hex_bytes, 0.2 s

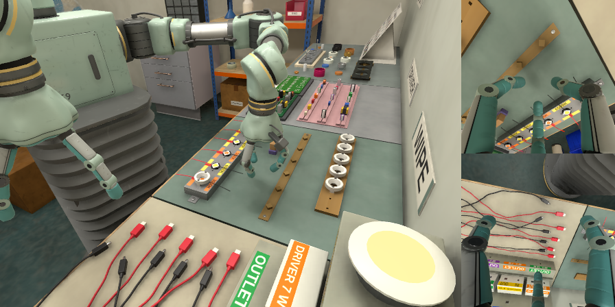R -261 247 309, 0 100 0, 73 0 69, 142, tips 0 -82 147, 71 41 147, -71 41 147. L 48 393 522, -3 100 1, -64 -1 -77, 49, tips 0 33 147, 28 -16 146, -28 -16 146. Base. Camera 470, -3 56 83, 100 6 0

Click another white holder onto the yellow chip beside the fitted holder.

8008008008008008000008008008008008008008008008009E96B07EA81081A7E3A72800800800800800800800800800800800800
